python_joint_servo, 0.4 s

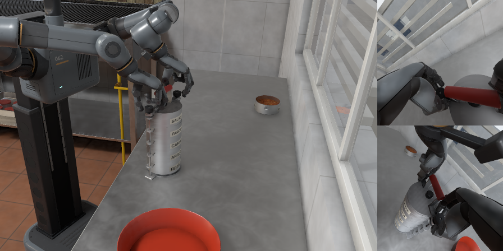R joints 126 76 -111 115 113 -42 14, 576 -112 267, 0 0 -100, 74 68 0, 32, tips 17 22 124, 26 71 125, 6 71 125, -13 40 67. L joints 107 45 -79 83 -105 100 -85, 582 35 267, 0 0 -100, -78 -62 0, 32, tips 17 -23 123, 26 -71 125, 6 -71 125, -13 -40 66. Torso joints 672. Base. Camera 1217 -935 764, -45 75 -47, 85 53 3
right.servo_j([2.207, 1.324, -1.945, 1.999, 1.974, -0.734, 0.238])
right.gripper.move(0.032)
right.move_thumb(0.017, 0.022, 0.124)
right.move_index(0.026, 0.071, 0.125)
right.move_middle(0.006, 0.071, 0.125)
right.move_ring(-0.013, 0.040, 0.067)
left.servo_j([1.876, 0.784, -1.381, 1.455, -1.824, 1.750, -1.489])
left.gripper.move(0.032)
left.move_thumb(0.017, -0.023, 0.123)
left.move_index(0.026, -0.071, 0.125)
left.move_middle(0.006, -0.071, 0.125)
left.move_ring(-0.013, -0.040, 0.066)
torso.move(0.672)
base.move(0.000, 0.000, 0.000)

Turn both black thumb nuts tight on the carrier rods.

right.servo_j([2.208, 1.323, -1.948, 1.998, 1.967, -0.733, 0.250])
right.gripper.move(0.016)
right.move_thumb(0.018, 0.035, 0.121)
right.move_index(0.025, 0.063, 0.123)
right.move_middle(0.006, 0.063, 0.123)
right.move_ring(-0.013, 0.040, 0.066)
left.servo_j([1.875, 0.787, -1.381, 1.457, -1.825, 1.744, -1.498])
left.gripper.move(0.018)
left.move_thumb(0.017, -0.030, 0.123)
left.move_index(0.025, -0.063, 0.125)
left.move_middle(0.006, -0.065, 0.125)
